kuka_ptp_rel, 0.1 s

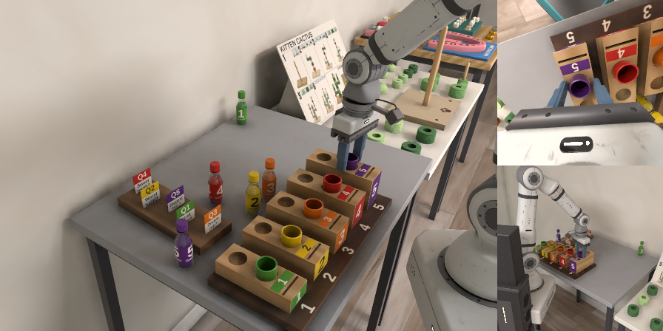R joints 46 3 135 0 42 -5, 291 -242 894, 0 0 -100, 66 75 0, 50. Torso joints 399. Base. Camera 471 610 1417, 5 -84 -54, -100 -6 1

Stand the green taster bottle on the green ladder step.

PTP_REL {A1 0.00, A2 -0.81, A3 -0.64, A4 0.00, A5 1.47, A6 -0.01}
